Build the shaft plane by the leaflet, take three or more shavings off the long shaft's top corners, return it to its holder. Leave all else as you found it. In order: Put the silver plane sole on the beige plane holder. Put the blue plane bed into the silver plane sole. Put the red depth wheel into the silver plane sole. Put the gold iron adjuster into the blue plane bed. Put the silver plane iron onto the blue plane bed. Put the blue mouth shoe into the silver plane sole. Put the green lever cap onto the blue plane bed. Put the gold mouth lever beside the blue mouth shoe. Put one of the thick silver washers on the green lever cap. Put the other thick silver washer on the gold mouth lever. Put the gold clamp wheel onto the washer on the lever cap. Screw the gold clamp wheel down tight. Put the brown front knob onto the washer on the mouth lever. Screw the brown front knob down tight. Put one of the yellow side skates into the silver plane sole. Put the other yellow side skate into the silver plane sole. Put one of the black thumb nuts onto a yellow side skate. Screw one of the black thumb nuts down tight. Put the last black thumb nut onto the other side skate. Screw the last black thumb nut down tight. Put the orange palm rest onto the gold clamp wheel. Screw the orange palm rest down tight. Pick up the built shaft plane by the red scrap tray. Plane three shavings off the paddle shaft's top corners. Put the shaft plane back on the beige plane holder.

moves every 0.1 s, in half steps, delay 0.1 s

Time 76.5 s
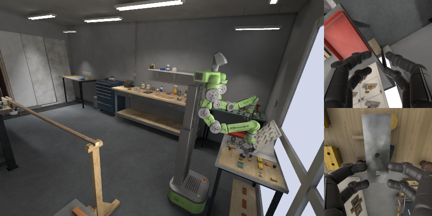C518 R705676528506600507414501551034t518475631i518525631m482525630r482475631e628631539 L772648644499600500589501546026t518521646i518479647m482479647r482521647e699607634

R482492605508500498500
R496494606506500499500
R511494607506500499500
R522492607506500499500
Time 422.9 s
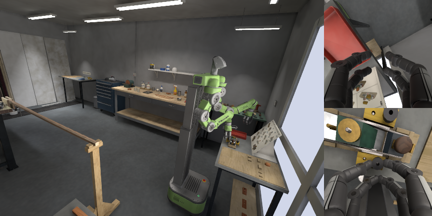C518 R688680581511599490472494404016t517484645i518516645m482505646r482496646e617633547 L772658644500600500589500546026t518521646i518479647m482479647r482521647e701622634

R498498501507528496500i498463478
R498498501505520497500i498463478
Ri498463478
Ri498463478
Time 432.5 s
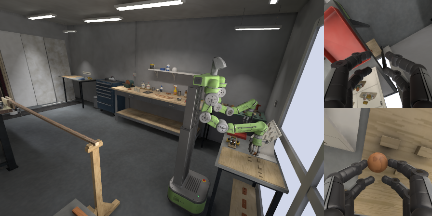C518 R716677520501600500479500402035t518474646i518525646m482514643r482485643e643626535 L772658644499600500589501546026t518521646i518479647m482479647r482521647e701622634

R433488575501468502500
R441488582499468503500
R455486590499466503500
R467486595501464502500
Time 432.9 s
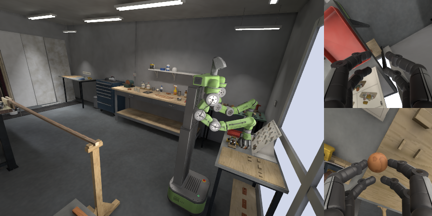C518 R703674537501600499503499400035t518474646i518525646m482512643r482487643e628627541 L772658644499600500589501546026t518521646i518479647m482479647r482521647e701622634

R482488598504466502500
R494488598501468502500
R506486598501468502500
R513486599503468501500
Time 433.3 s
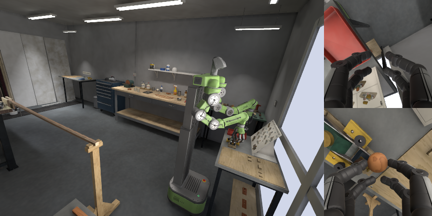C518 R700671559500600499528499404035t518474646i518525646m482512643r482487643e625625545 L772658644499600500589500546026t518521646i518479647m482479647r482521647e701622634

R515486599503470501500
R515490595502472499500
R510500570502478499500
R506510543502486499500
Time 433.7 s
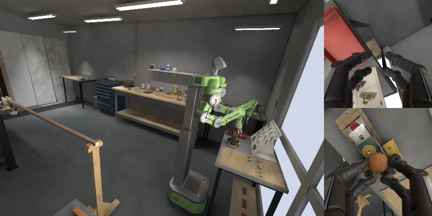C518 R704669579500600499548499413035t518474646i518525646m482512643r482487643e633623551 L773658644500600500589500546026t518521646i518479647m482479647r482521647e701622634

R501508518
R498502504502498499500t500506498i500490497m500504501r500496501
Rt500504499i500494499m500507502r500493502
hold
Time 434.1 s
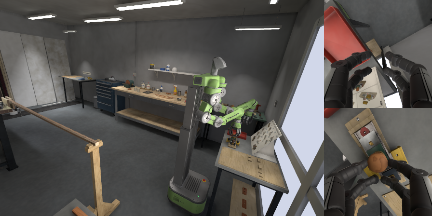C518 R704671583500600499553499415035t518474646i518525646m482514643r482486643e635623554 L772658644500600500589500546026t518521646i518479647m482479647r482521647e701622634

hold
R500500500499500503500
R502500499499500505500
R502502499499500505500
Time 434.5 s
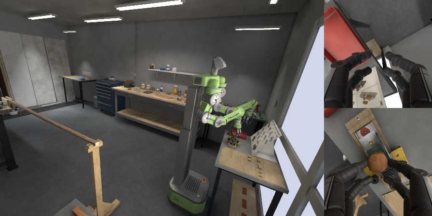C518 R705671583498600499553500415036t518474646i518526647m482519645r482481645e636623554 L772658644500600500589500546026t518521646i518479647m482479647r482521647e701622634

R502504499498500504500
R499510498
R499510498
R496508498
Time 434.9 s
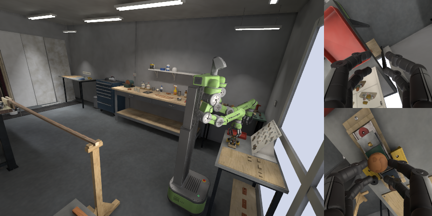C518 R705672583496600498552500415036t518474646i518526647m482519645r482481645e638622555 L773658644499600500589500546026t518521646i518479647m482479647r482521647e701622634

hold
Rt500505499i500492498m500499500r500501500
Rt500506499i500491498m500498500r500502500
R496500500500504500500t500507498i500489497m500496499r500504499
R492502502502530496500t500508498m500496499r500504499
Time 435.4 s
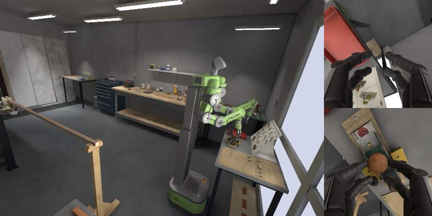C518 R705673583496600498552500415035t518474646i518525646m482518645r482481645e638623555 L772658644500600500589500546026t518521646i518479647m482479647r482521647e701622634

R490502506504560491500t500510498i500487497m500495499r500505499
R490502510500580493500t500509498
R494500513501590497500i500488497r500502500
R499500514500594500500
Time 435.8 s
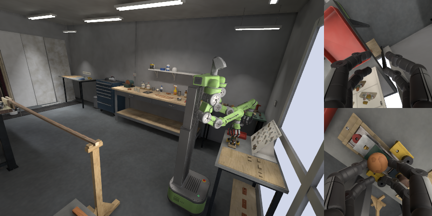C518 R704673585500600500516500401033t518475647i518524646m482513644r482486644e635627554 L772658644500600500589500546026t518521646i518479647m482479647r482521647e701622634

R501500513500596500500
R502500512500596500500
R506500510500596500500
R508500509500596500500t500508498m500501500r500499500
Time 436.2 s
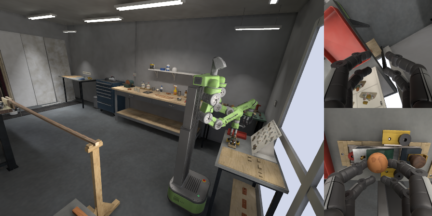C518 R705673588500600500447500415033t518475647i518524646m482512644r482487644e637630556 L772658644500600500589500546026t518521646i518479647m482479647r482521647e701622634

R509500508500596500500
R510500506500594500500
R511500503502594499500
R512500500502596499500
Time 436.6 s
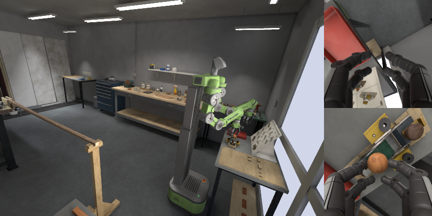C518 R708673590500600500404500472033t518475647i518524646m482513644r482486644e641632558 L772658644500600500589500546026t518521646i518479647m482479647r482521647e701622634

R512500498500596500500i500489497
R510500494500596500500
R511500491500596500500
R510500490500596500500
